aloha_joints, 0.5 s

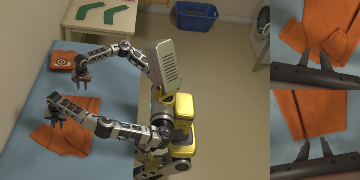R joints 110 28 -102 74 -72 92 -47, 527 -161 112, 0 1 -100, 100 1 0, 32. L joints 106 11 -106 41 110 -93 -61, 600 139 102, 1 0 -100, -100 -1 -1, 30. Torso joints 240. Base. Camera 245 1096 1368, -2 -72 -70, -99 -6 10
[1.844, 0.186, -1.858, 0.708, 1.919, -1.617, -1.069, 0.27, 1.919, 0.496, -1.788, 1.287, -1.261, 1.610, -0.816, 0.29, 0.240, 0.000, 0.000, 0.000]

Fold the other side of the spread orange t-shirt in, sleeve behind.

[1.843, 0.185, -1.858, 0.706, 1.919, -1.617, -1.071, 0.27, 1.918, 0.496, -1.788, 1.285, -1.261, 1.610, -0.817, 0.29, 0.240, 0.023, 0.000, 0.000]
